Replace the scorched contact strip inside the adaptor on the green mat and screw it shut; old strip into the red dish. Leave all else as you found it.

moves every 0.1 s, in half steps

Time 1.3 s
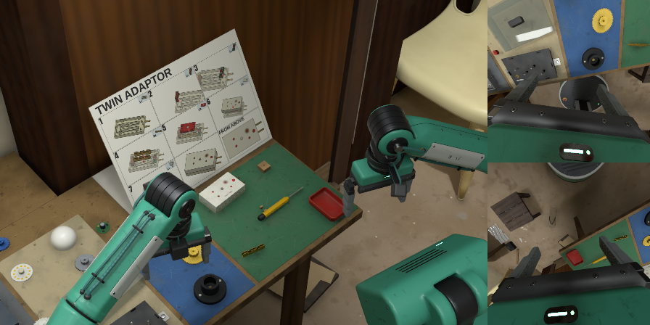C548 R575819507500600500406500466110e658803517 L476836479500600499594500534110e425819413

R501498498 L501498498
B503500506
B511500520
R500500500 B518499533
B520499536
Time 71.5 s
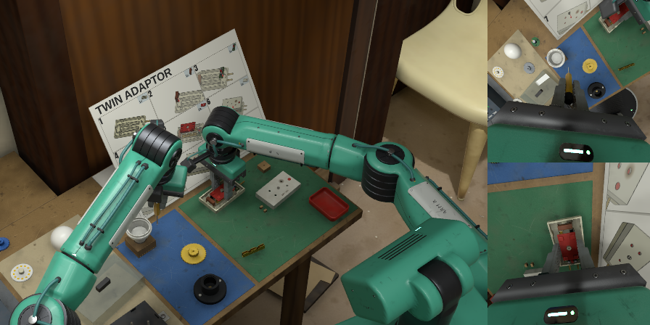C548 R497870558500600500427500569030e583809521 L465826511493598519599509490013e427801425

R503480500
R502478497
R511476488
R522478476
R539488459
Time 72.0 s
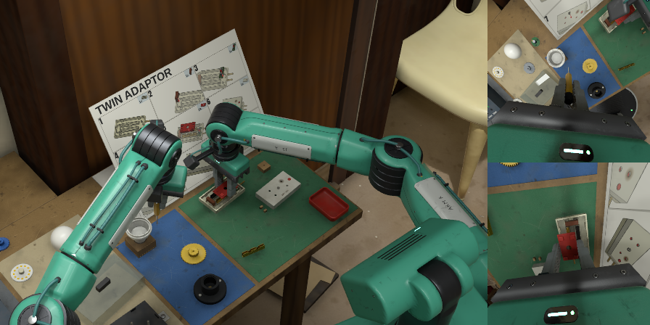C548 R500864554500600501427500569030e587806523 L464826511493598519599509490013e427801425

R550502445
R550512445
R541518453
R527522470
R515526483
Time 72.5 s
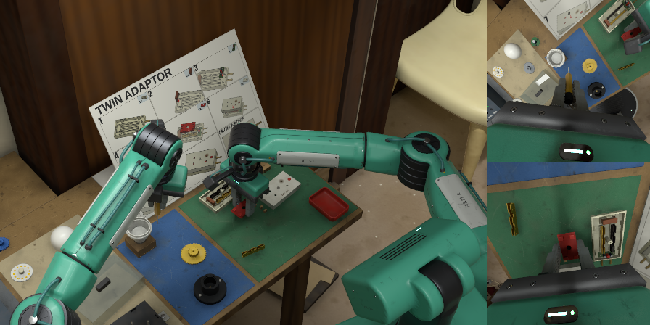C548 R510869543500600500427500569030e602808529 L465826511493598519599509490013e427801425

R507528493
R504526498
R503514500
hold
hold
R501498498500500500515
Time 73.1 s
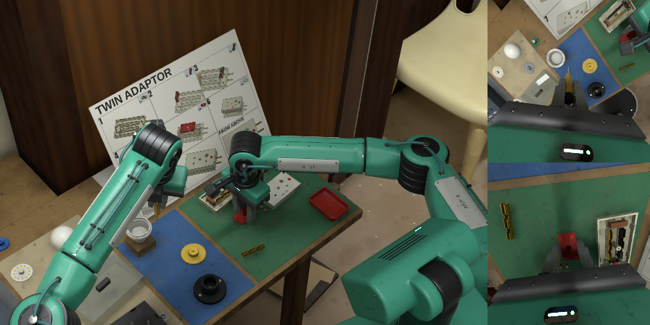C548 R511873543500600500427500569030e603811529 L465826511493598519599509490013e427801425

R501498498500500500513
hold
hold
R503494500
R503476500
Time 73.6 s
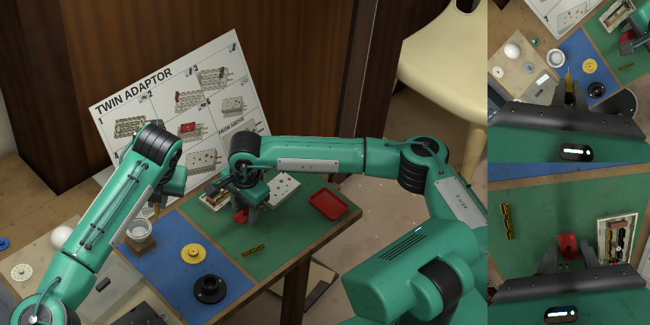C548 R511873543500600500427500569043e602811529 L465826511493598519599509490013e427801425

R499456504503500500466
R486454527510500493500
R471466551517500483500
R461484568522500476500
R459496574525500476500
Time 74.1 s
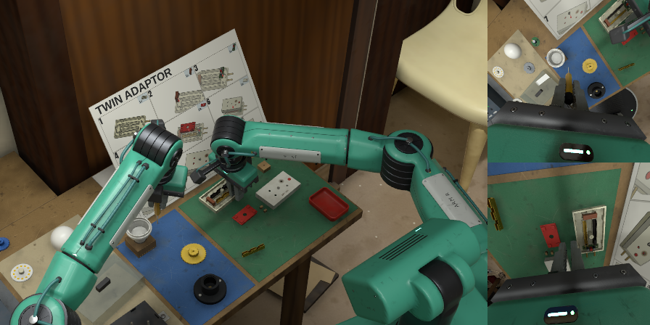C548 R505865553511599511427501569009e589803524 L465826511493598519599509490013e427801425

R467498563521500481500
R478496544518500486500
R491498523
R500498507
hold
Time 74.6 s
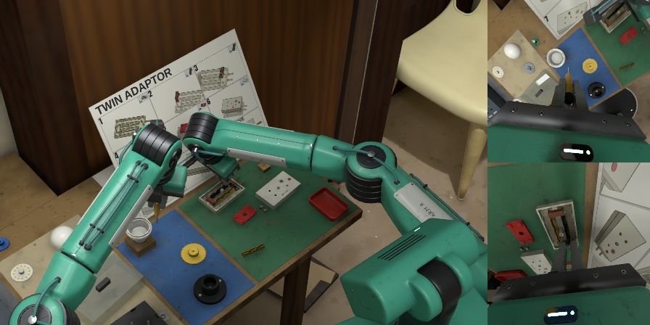C548 R499865563522595522427500569009e574803516 L465826511493598519599509490013e427801425

hold
R501506498
R503514500
R504516498
R504514498
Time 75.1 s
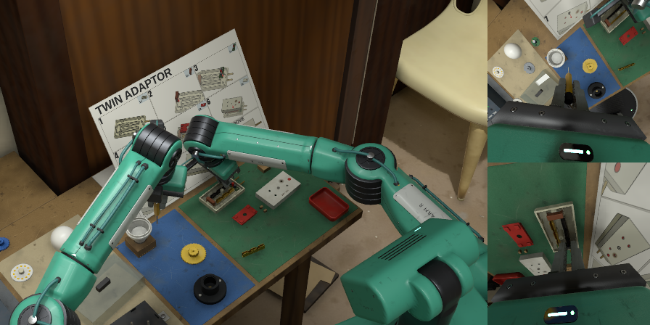C548 R499867563521595523427500569009e574804516 L464826511493598519599509490013e427801425

R504512498
R504510498
R503506500
hold
hold
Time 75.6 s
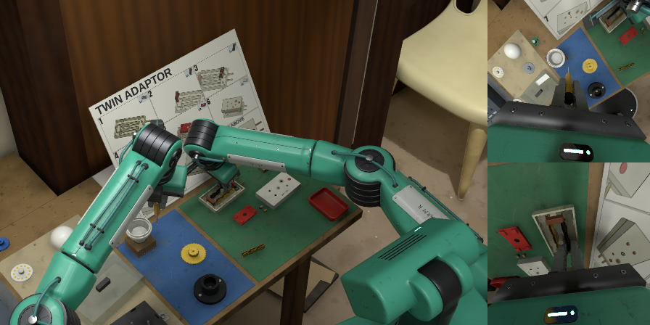C548 R499870563521595523427500569009e573806516 L465826511493598519599509490013e427801425

R502498497501500498491
hold
hold
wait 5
R504498498
hold
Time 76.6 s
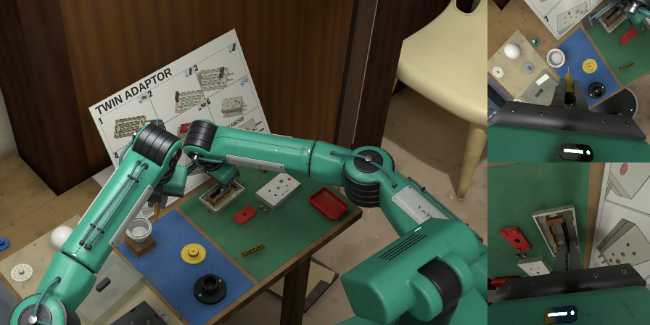C548 R499870563522595523427500569004e573806515 L465826511493598519599509490013e427801425

hold
R504494498
R504488498
R504480498
R506474499499498502500
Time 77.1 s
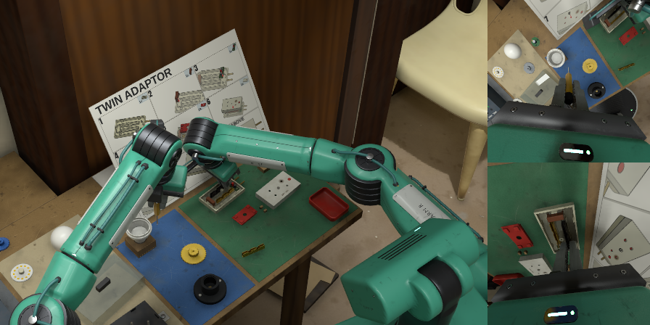C548 R499868563522595523427500568004e573805516 L465826511493598519599509490013e427801425

R512466497499494502500
R524462495500490500500
R544474494500478500500
R560490492500468500500
R571498490500464500500
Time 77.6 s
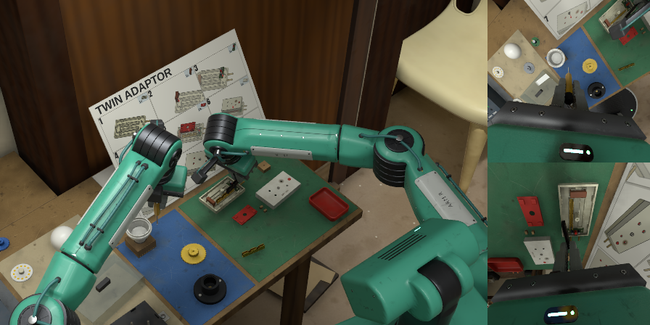C548 R509862562517595527415500553004e588799524 L465826511493598519599509490013e427801425

R573500488498462499500
R570502489498462499500
R570502489498462499500
R570500489500462500500
R570500489500464500500
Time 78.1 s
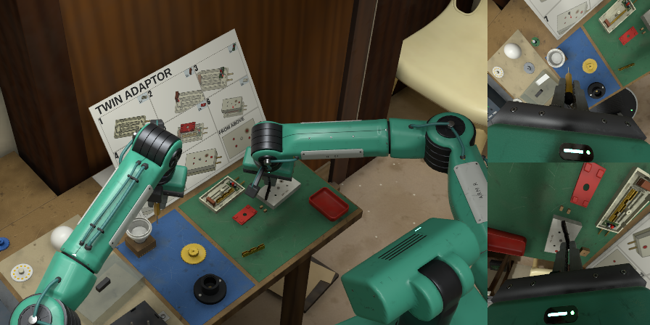C548 R528862559506595532402500520004e614797531 L465826511493598519599509490013e427801424

R571500487498464499500
R571500487498462499500
R568500488498462499500
R568500488498462499500
R568500488500464500500
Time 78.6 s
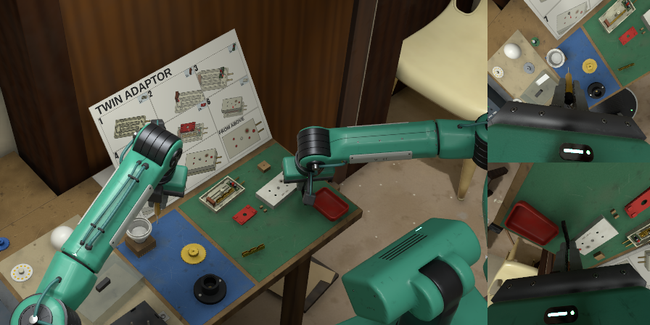C548 R546863556495595531401500484004e638796532 L465826511493598519599509490013e427801425

R568500488500464500500
R560500489500468500500
R547500490498474499500
R527500493498486499500
R510500497500496500500
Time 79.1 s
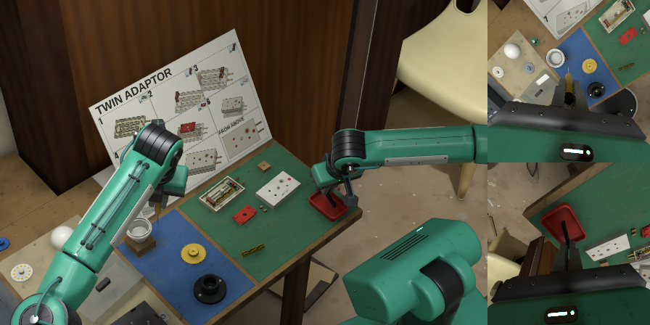C548 R558863554488595529407500462004e656797528 L465826511493598519599509490013e427801425

hold
hold
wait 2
R498496499
hold
hold
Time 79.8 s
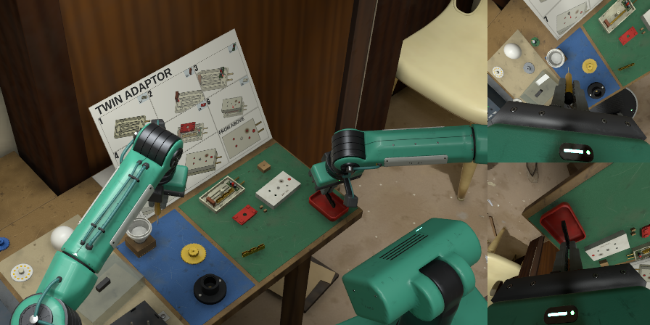C548 R558863554488595529407500462004e656797528 L465826511493598519599509490013e427801425

hold
R504512498
R506528499
R506532499
R503528500
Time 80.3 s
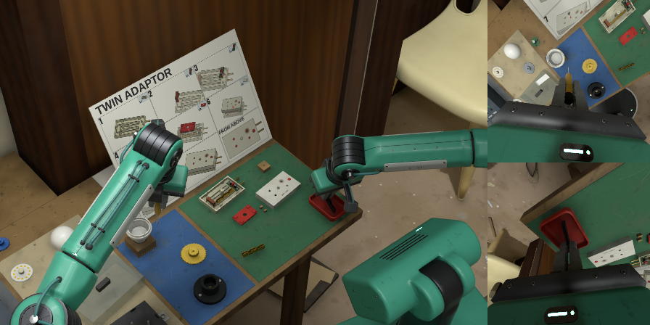C548 R559869555488595529407500462004e656799528 L465826511493598519599509490013e427801425

R501516498
hold
hold
hold
R501498498500500500515
R501498498500500500508
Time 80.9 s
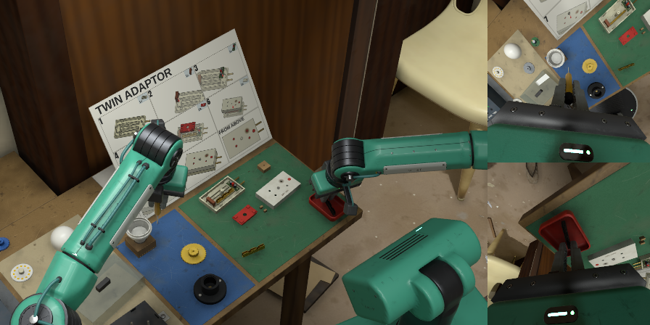C548 R559870555488595529407500462008e656800528 L465826511493598519599509490013e427801425

hold
hold
R501494498
R501486498
R500470497
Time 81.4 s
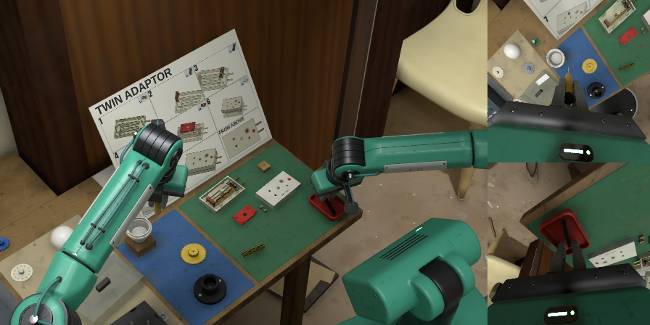C548 R559869555488595529407500462012e656799528 L465826511493598518599509490013e427801425

R498454496
R491452491497508500512
R480466480494522501500
R470480473493532503500
R465492470492536504500
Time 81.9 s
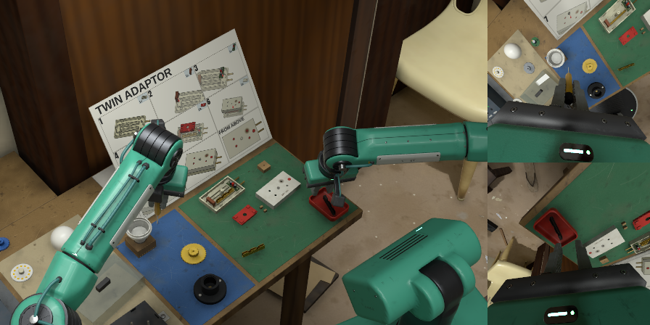C548 R554860550492596527402497479024e652796529 L465826511493598518599509490013e427801425

R465500470492536504500
R465502470492536504500e449498510
R465500470492536504500
R466500468490534503500
R466500468490534503500
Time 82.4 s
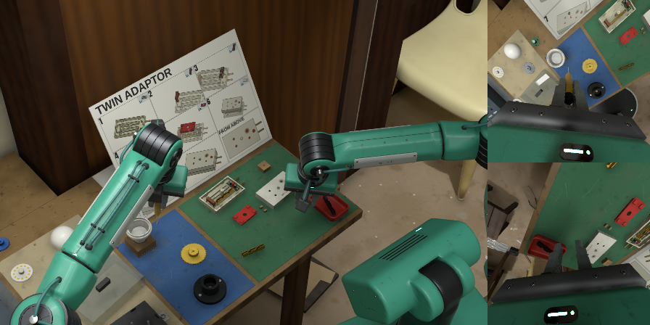C548 R544861542497598521401495513024e640796532 L465826511493598519599509490013e427802425

R468500469493536503500
R465502470493536503500
R465502470492536504500
R466500468492536504500
R466500468492536504500
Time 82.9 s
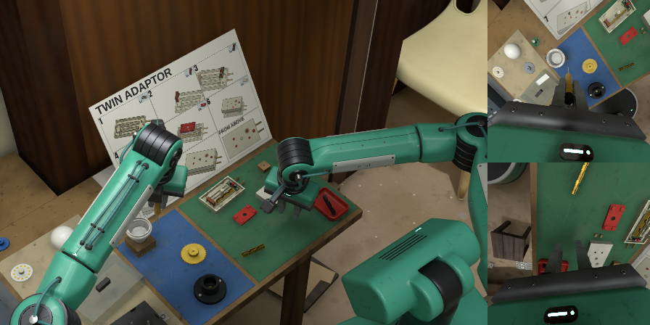C548 R535861534501599514412494546024e628798532 L465826511493598519599509490013e427801425

R466500468490536503500
R465500470490534503500
R465500470492534504500
R465502467492536504500
R465502467492536504500
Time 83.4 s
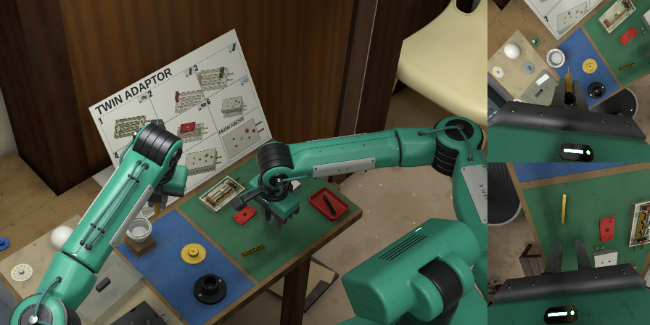C548 R525862526501600505432497574024e618800532 L465826511493598519599509490013e427801425

R465500470492536504500
R472506474493530503500
R481520482496520502500
R490524490498510503500
R498512496499504502500
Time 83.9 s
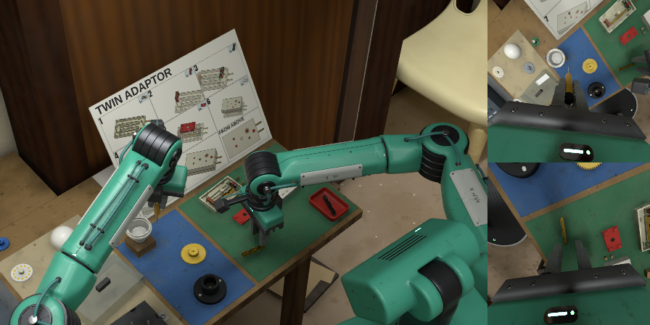C548 R519866521500600500449500586024e611804531 L465826511493598519599509490013e427802425

hold
hold
R503512492500504500500
R503526485500506500500
R504528488500504500500
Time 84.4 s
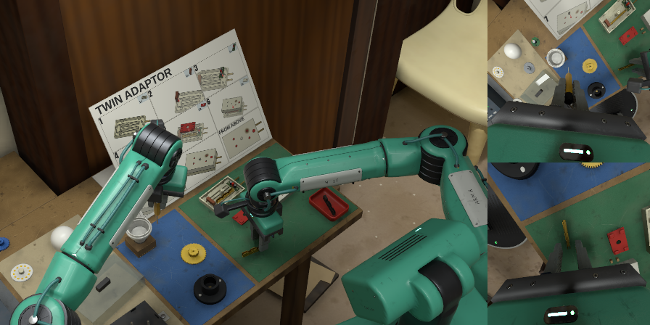C548 R519869519500600500451500587024e611805531 L465826511493598519599509490013e427802425

R504522495
R501512498
R501504498
hold
R501498498500500500475
hold
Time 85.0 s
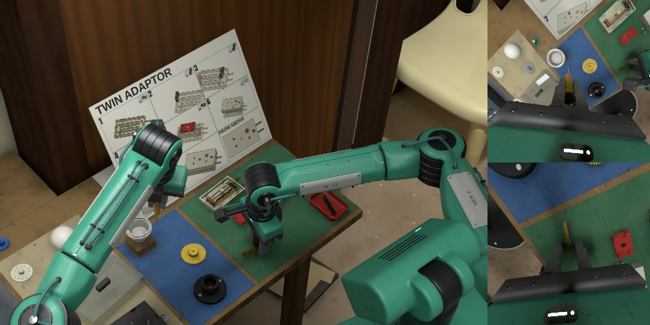C548 R519872519500600500451500587024e611807531 L465826511493598519599509490013e427802425

hold
R503498500
hold
hold
hold
R501488498
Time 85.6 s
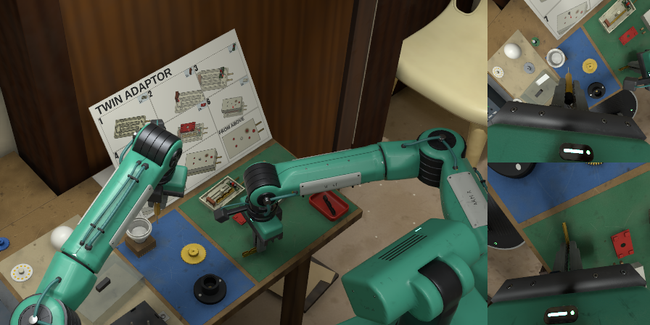C548 R519872519501600500451500587005e611807531 L465826511493598519599509490013e427802425

R501476498
R500462503
R497454510499498502500
R483464540499492502500
R467480573499486502500
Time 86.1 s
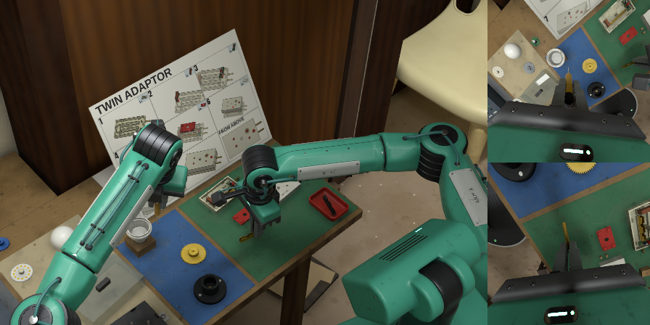C548 R516863525500600499448501585005e610803531 L465826511493598519599509490013e427802425

R458492588498482503500
R458498593499480504500
R459500591499480504500
R457500590499480504500
R458500588499482504500
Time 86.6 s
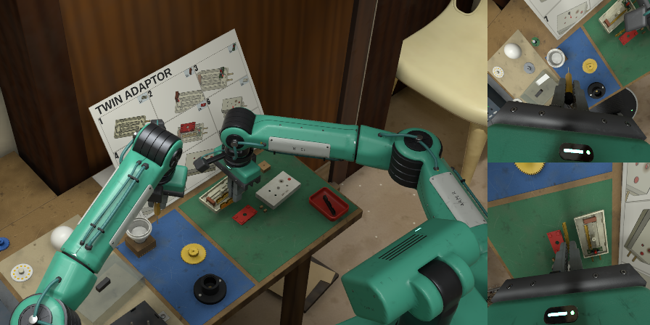C548 R504863550497600496433501574005e597804527 L465826511493598519599509490013e427801425

R462502583500482503500
R473510562500486503500
R486514537502492501500
R495510516
hold
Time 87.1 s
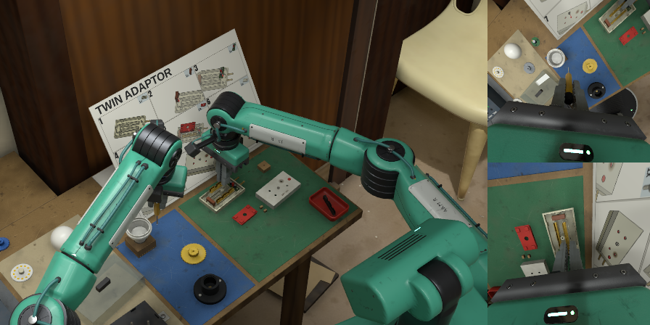C548 R498865562497600495427501568004e583806521 L465826511493598519599509490013e427801425

hold
hold
R504510498
R504520498500500503500
R503522500
R503514500
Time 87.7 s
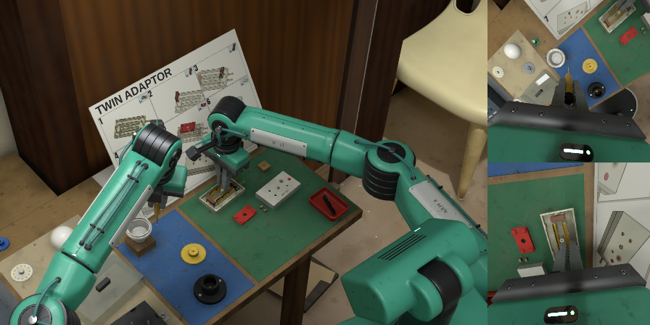C548 R498869562495600496427500568004e584808522 L465826511493598519599509490013e427801425

R504508498
R507502500501500498500
R506502502505500496500
R503502500509500491500
R501502496
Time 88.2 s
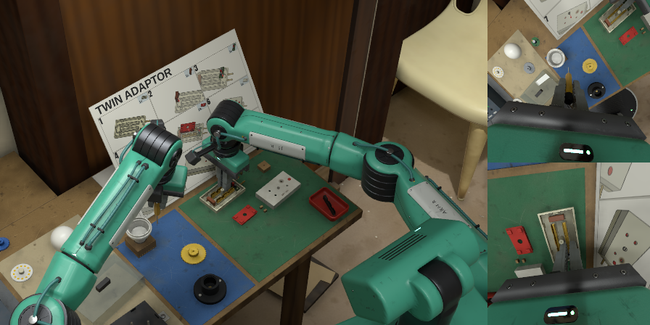C548 R498871563499600499427500568004e582808521 L465826511493598519599509490013e427801425

hold
hold
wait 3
R504498498
hold
hold
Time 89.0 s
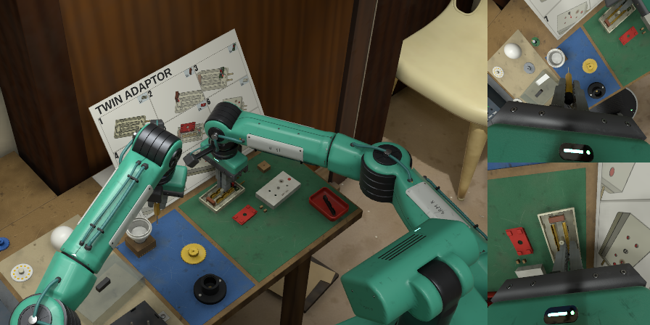C548 R498871562500600500427500568004e582808521 L465826511493598519599509490013e427801425

R504498498500500500514
R504498498500500500505
hold
hold
hold
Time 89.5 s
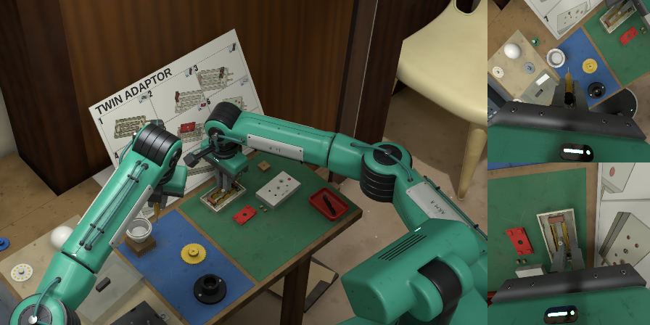C548 R498871562500600500427500568009e582808521 L465826511493598519599509490013e427801425

R504492498
R504486498
R504480498
R504476498
R507474490
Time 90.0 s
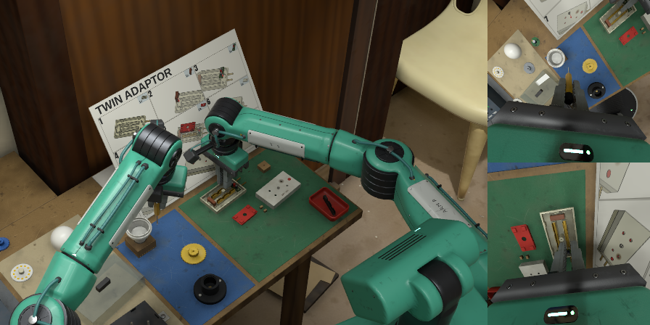C548 R499867562500600500427500568009e583806521 L465826511493598519599509490013e427801425

R514474478500500500533
R527486460
R539498442
R545504434
R541504436500500500500
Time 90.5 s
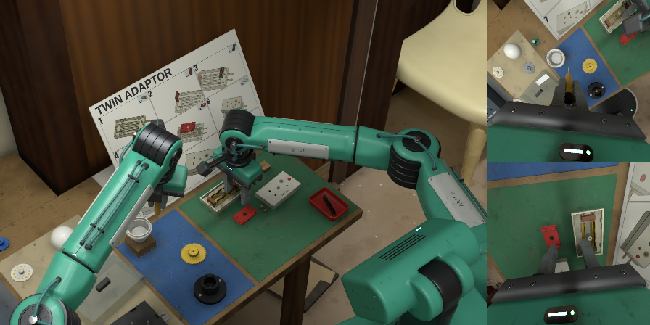C548 R507865549500600500427500568042e597805527 L465826511493598519599509490013e427801425

R532504449e539496511
R521504464
R511500481
hold
hold
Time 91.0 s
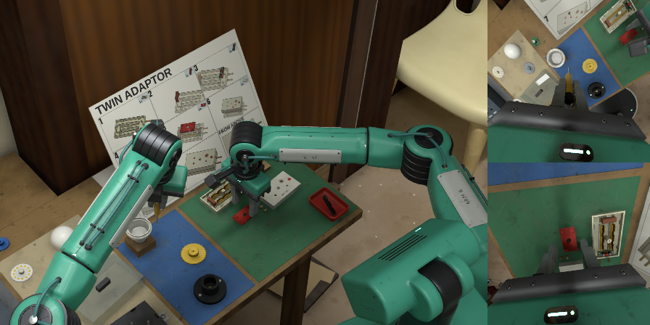C548 R511866543500600500427500568042e603804529 L465826511493598519599509490013e427802425

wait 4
R503498500
hold
hold
R503514500
R501530498
R501536498
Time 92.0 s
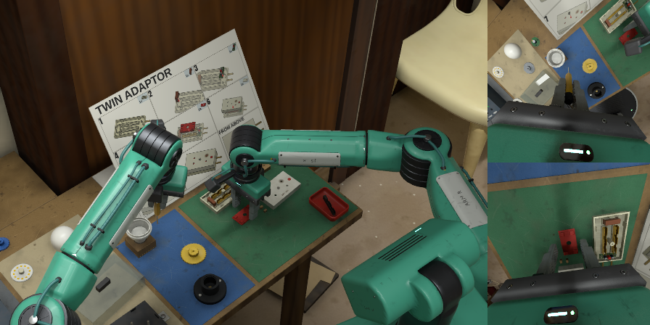C548 R511870543500600500427500568042e603805529 L465826511493598519599509490013e427802425

R501530498
R503514500
R503502500
hold
R501498498500498500460
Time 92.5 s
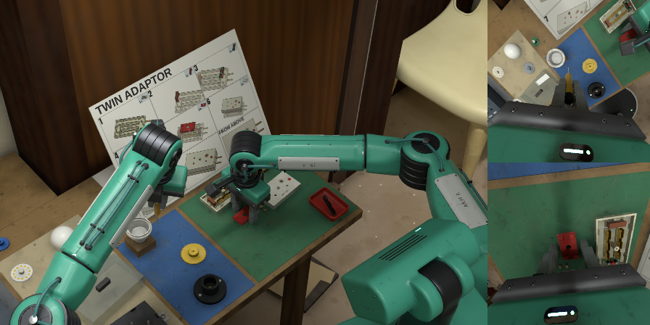C548 R511874543500600500427500568042e603808529 L465826511493598519599509490013e427802425

R501498498500498500460
R502498497500500500461
hold
hold
hold
R503488500
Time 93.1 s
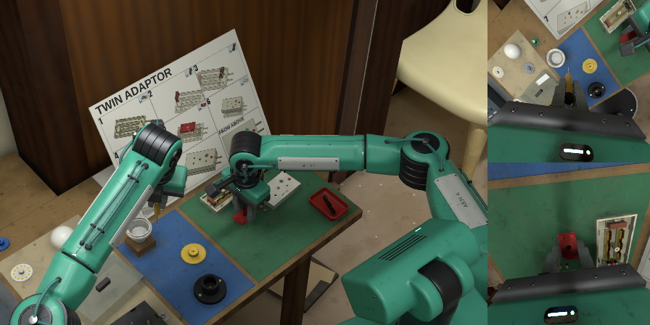C548 R511873543500600500427500568030e602808529 L465826511493598519599509490013e427802425

R503476500
R500466500
R496460505
R480468525
R460480545
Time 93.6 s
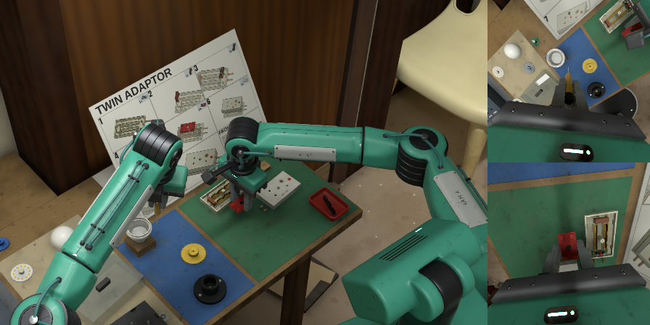C548 R508866547500600500427501568030e600804528 L465826511493598519599509490013e427802425

R450490555 L500498500
R451496554
R466506540
R481510523
R493508513
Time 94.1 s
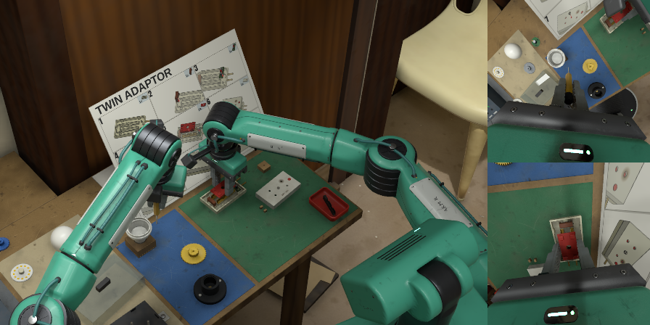C548 R498866557501600499427501568030e584805522 L464826511493598519599509490013e427802425

hold
hold
R502498497
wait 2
R505502496499504502500
R508506496499506502500
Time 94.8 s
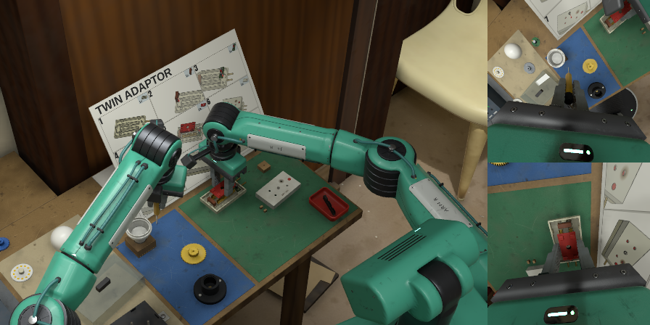C548 R498867558500600500428500569030e584805522 L464826511493598519599509490013e427802425

R506508499
R504506501
R501502498
R502498494
R504500495
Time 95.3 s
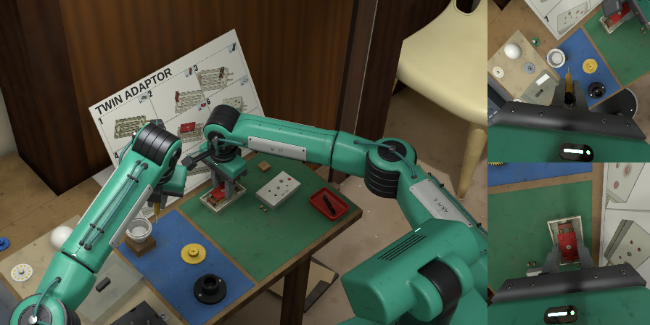C548 R498869557500600500428500570030e584806522 L464826511493598519599509490013e427802425

R507500500
R506498502
R502498501
R500504500
R502508497
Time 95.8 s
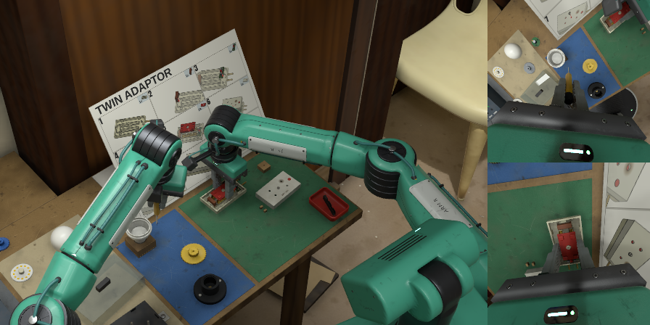C548 R498870558500600499428500570030e584807522 L464826511493598519599509490013e427802425

R502506497
hold
hold
hold
R502498497502500501514
R504498498502500501513
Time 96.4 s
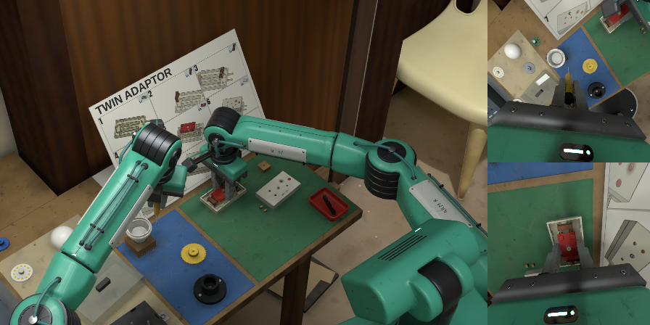C548 R498870557500600500428500570036e584807522 L464826511493598519599509490013e427802425

hold
R503498500
R501492498
R501484498
R507474500499500502500
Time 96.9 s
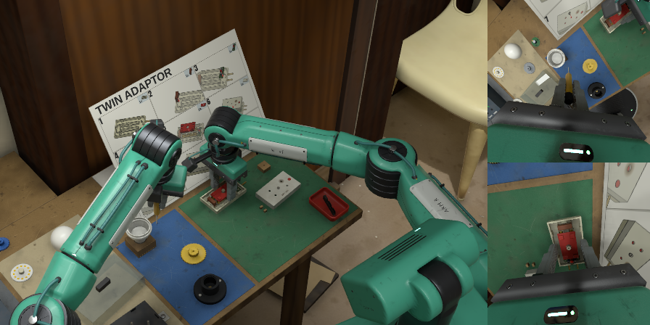C548 R498869558499600500428499570043e585806522 L464826511493598519599509490013e427802425

R516466502494500505500
R528472506487500511533
R545488510483500517500
R555502515478500524500
R557504517475500524500
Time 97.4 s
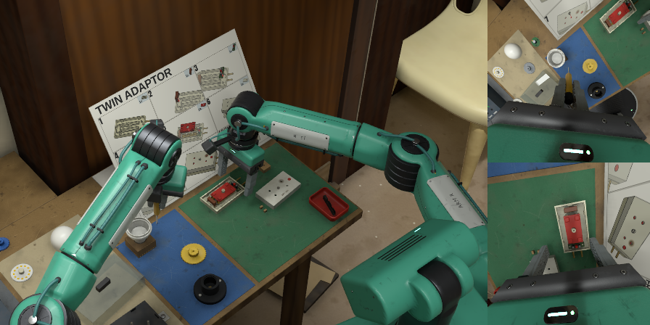C548 R506865560487598488428499570076e598808528 L464826511493598519599509490013e427802425

R555502515475500524500
R555500513475498524500
R557500514474498526500
R558500515475500524500
R558500515475500524500
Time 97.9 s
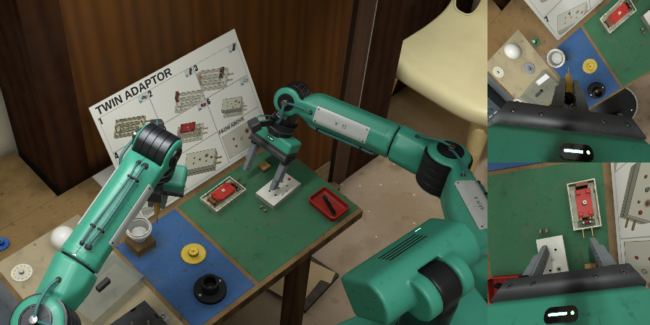C548 R521865565466588465428500569076e616816531 L465826511493598519599509490013e427802425

R557500514475498524500
R555500515475498524500
R555498515475500524500
R552498513478500524500
R545498510482500519500
